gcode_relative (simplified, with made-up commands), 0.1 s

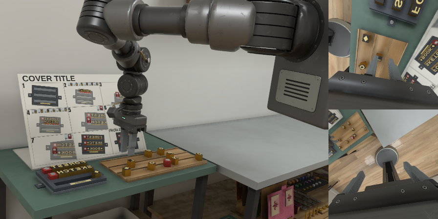R 317 7 451, 0 0 -100, 0 -100 0, 110. L 490 392 63, 0 0 -100, 94 35 0, 29. Camera -509 710 430, 90 -39 -21, -37 -92 10

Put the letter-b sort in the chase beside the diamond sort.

T2 G91 G1 X15.0 Y-20.5 Z-0.2 A0.0 B0.1 C0.6 S28.9
